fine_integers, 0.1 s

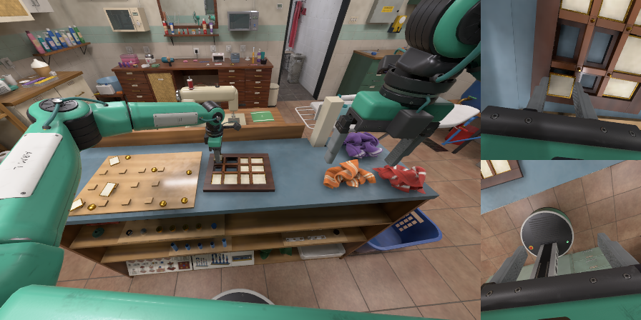R 385 -219 315, 0 0 -100, 0 -100 0, 110. L 666 139 45, 0 0 -100, -100 -7 0, 38. Base. Camera 138 5 530, 72 5 -69, 6 -100 0
38486,-21857,31466,-31415,2,32,11000,66588,13865,4468,22982,-21326,-6,3751,0,0,0

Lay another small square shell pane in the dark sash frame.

38497,-21857,31463,-31430,1,31,11000,66593,13810,4175,22987,-21325,-10,3391,-4,10,-3
